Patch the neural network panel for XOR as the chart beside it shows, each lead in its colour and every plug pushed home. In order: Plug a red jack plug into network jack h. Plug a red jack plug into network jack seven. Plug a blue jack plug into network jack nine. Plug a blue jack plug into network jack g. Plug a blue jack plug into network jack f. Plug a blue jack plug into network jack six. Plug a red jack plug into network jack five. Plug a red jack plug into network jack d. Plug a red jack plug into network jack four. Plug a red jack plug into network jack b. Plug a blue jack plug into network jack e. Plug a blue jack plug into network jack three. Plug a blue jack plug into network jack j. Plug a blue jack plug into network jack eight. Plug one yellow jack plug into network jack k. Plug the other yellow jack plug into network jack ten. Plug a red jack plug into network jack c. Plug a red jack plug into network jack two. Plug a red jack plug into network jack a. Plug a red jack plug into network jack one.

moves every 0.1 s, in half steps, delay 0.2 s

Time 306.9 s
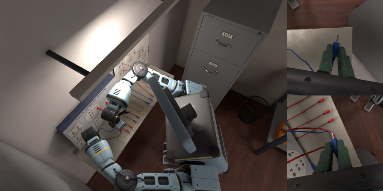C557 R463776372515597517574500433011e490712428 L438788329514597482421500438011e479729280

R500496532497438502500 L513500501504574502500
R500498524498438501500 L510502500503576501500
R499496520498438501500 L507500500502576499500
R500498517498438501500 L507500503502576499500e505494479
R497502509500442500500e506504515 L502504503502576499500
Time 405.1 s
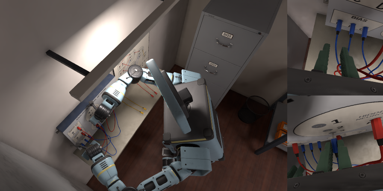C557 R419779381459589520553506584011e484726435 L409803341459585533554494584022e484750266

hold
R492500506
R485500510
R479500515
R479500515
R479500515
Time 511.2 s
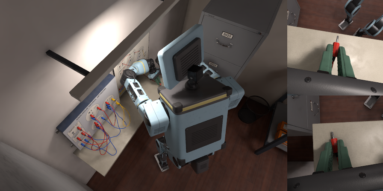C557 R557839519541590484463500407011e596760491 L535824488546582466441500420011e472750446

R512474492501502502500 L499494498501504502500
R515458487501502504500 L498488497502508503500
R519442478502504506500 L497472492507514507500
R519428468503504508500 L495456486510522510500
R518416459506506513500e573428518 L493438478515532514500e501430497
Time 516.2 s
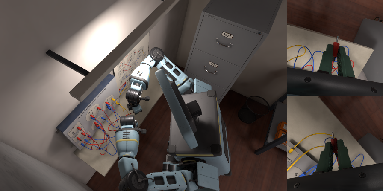C557 R485777392504600502549500413011e517716462 L481775348504600498454500411011e489706275

hold
hold
R500500500
hold
hold
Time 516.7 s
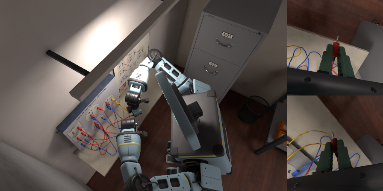C557 R485777389504600502551500414011e513716459 L482775345504600498456500410011e492705271

hold
R496494501500494500500 L494496495500508500500
R491488501502486499500 L485490489499518498500
R484480501502474499500 L473484478499534498500
R477472501503462498500 L462478470498548497500
R468462503503452498500 L451470461496562498500
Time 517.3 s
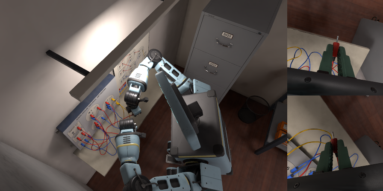C557 R484775389504600503557500418011e513716458 L480773343504600497448500415011e492706270

R463456503505444497500 L443466456496572498500
R466456504505442497500 L443466456495576496500e500508486
R468462503505442497500 L449470457495576496500
R473468504504440499500e494492485 L457474466494576499500
R480476502504440499500e497492488 L467480474496576501500
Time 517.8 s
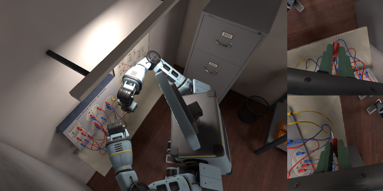C557 R475764390504600508589500454011e510715453 L466765332504600492408500461011e492710265

R486480500503440501500 L475484481497578502500
R489486498503442501500 L481490484498576501500
R489488498503444501500 L482490488497576499500
R485486493503446501500 L475490493496576501500
R478486486505454504500 L464488498492576503500e499500506
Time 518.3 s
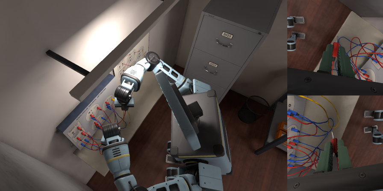C557 R470759390499599512600500507011e509714450 L458761326496599489405500530011e491712262

R473484478509460506500 L455486502490576507500e497496514
R467480469510466508500 L444482507490574510500e495496521
R461478461510470510500 L432480510488574511500
R457480459511474512500 L429482513489576515500
R457482459509474513500 L427484514490576517500
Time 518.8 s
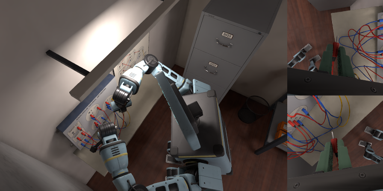C557 R463754384489598516589502545011e506713444 L446757326484598488447501585011e491713264

R457480462509474513500 L427482514492574517500
R455482466509474513500 L428484518495572518500
R449488479507474514500 L425490529498568518500
R443494495506470515500e500496493 L422498539501564519500
R437500514503470515500 L420504550501554519500
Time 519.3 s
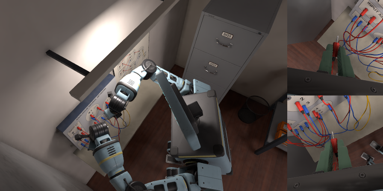C557 R451749374474594520575507566011e503710431 L427752330464593500512505599011e489715267

R435504525503474515500 L424508555502544518500
R443510527503478512500 L437510553503534515500
R455508523501484509500 L451508541503524512500
R473504514500492507500 L469506526503512508500
R486500507 L484502516
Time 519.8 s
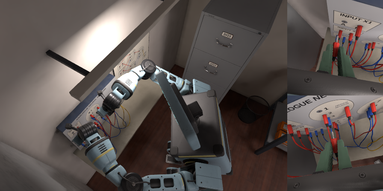C557 R435750378458590515556512582011e502712432 L408754343455587518551508586011e484722277

R494500502 L493502507501502502500
hold
R500500500500498500500
hold
hold
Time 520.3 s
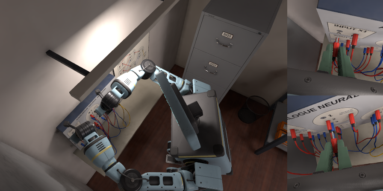C557 R432751380456589514554514583011e502713433 L404755346453586521554509584011e483723281

hold
L495510503499500498500
L490522510
L488534511498500497500
L487536509
L490532507
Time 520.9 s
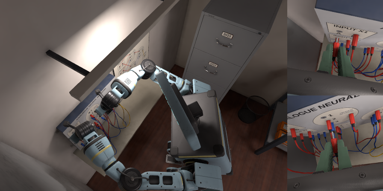C557 R432751380456589514553514584011e502713434 L403757347454586521554509584011e483725283

L493524505
L495512506
L490504507
L490500507
L492500506
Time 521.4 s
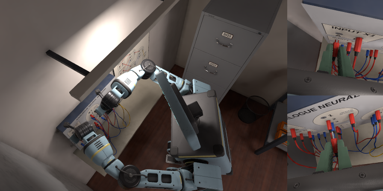C557 R432751380456589514553514584011e502713434 L401764348455587520554509584011e482728286

hold
hold
hold
L491500504
L486500507500500500500
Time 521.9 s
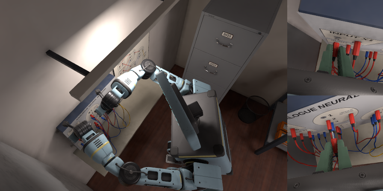C557 R432751380456589514553514584011e502713434 L399764350455587520554509584011e482729289

L481500511
L481500511
L482502510
hold
L496500501
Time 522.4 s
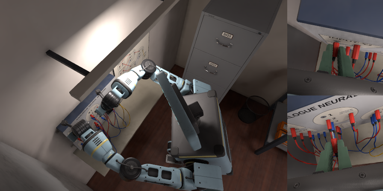C557 R433750379456589514553514584011e502713434 L397764351456588520555508583011e482729295

L502500496
hold
L503500498
L503500498
hold
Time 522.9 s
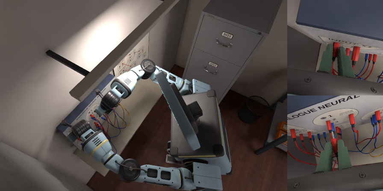C557 R432751380456589514553514584011e502713434 L397764351455587520554509583011e482729293

hold
hold
L502500499500500500500
hold
hold
hold
L500500500500500500500
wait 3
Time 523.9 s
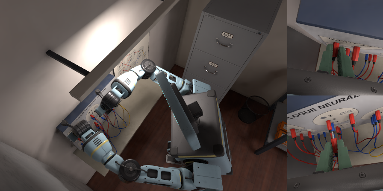C557 R432751380456589514553514584011e502713434 L397764351454587521554509583011e482729292

L500500500500500500511
hold
hold
hold
L502498499
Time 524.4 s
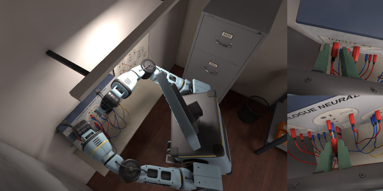C557 R432751380456589514553514584011e502713434 L397764351454587521554509583022e482729292

L505492497
L512484492499500498500
R496500498 L519472489
R489500498 L528462484502500499500
R477500494 L532458473504498499500
R467500491 L533462467507500500500
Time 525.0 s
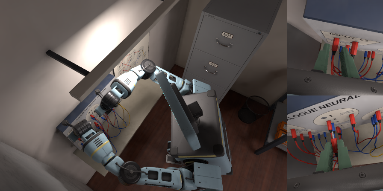C557 R432751379456589514553514584011e502713434 L400760349455587520554509583022e482727290

R469500490 L528474471506500498500
R475500493 L520482479504500499500
R486500497 L510492493
hold
L501502502
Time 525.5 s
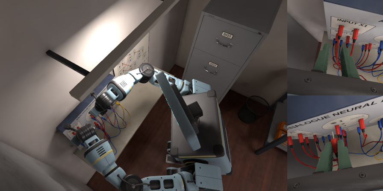C557 R425751378456589514553513584011e500714427 L407752342455586524554505584022e484723276

hold
hold
R492512503499502498500
R486524507498502497500
R482534510
R482538510499500498500
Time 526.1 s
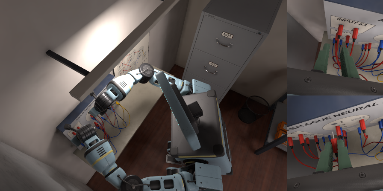C557 R424751378456589514554514583011e500715427 L408752343455586524554505584022e484723275

R487538506
R492530506
R492518506
R490506507
R490500507
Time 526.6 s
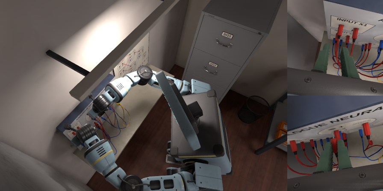C557 R420761380458590513554513583011e498720427 L408752343455586524554505584022e484723275

R490500507
R492502506
hold
hold
R490502507
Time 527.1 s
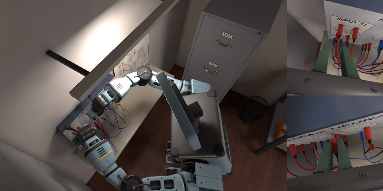C557 R419761381458590513554514583011e498721427 L408752343455586524554505584022e484723275

R484502511
R479502515
R477502516
R477504516499502503500
R485502510
